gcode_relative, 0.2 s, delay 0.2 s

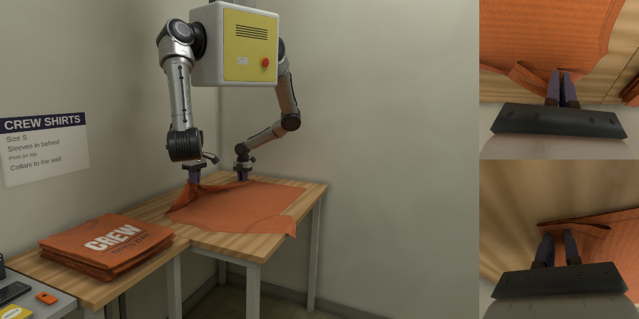R 342 -359 797, 0 0 -100, -94 -35 0, 20. L 134 106 922, 1 0 -100, -20 98 0, 5. Base. Camera -979 863 1302, 72 -66 -21, -67 -74 1

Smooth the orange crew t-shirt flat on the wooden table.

T1 G91 G1 X0.0 Y0.0 Z0.0 A0.0 B0.0 C0.0 S20.0
T2 G91 G1 X-16.7 Y-6.3 Z-17.0 A1.1 B-1.4 C-0.3 S1.4
